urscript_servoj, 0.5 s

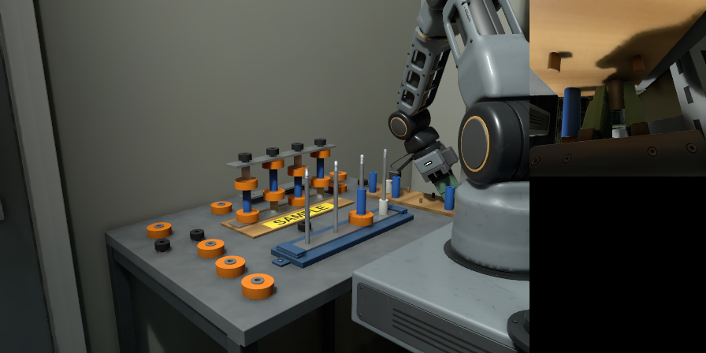R joints 39 32 115 -33 56 -34, 285 -290 893, -51 -18 -84, 34 -94 0, 17. Torso joints 506. Base. Camera -170 634 1182, 75 -62 -25, -64 -77 -3
servoj([0.6745, 0.5669, 2.0037, -0.5831, 0.9815, -0.5939])
rq_move(210)
set_torso([0.506])
set_base([0.000, 0.000, 0.0000])

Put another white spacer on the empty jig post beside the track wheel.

servoj([0.6650, 0.4507, 2.0090, -0.5368, 1.0812, -0.6496])
rq_move(254)
set_base([0.000, 0.000, 0.0002])
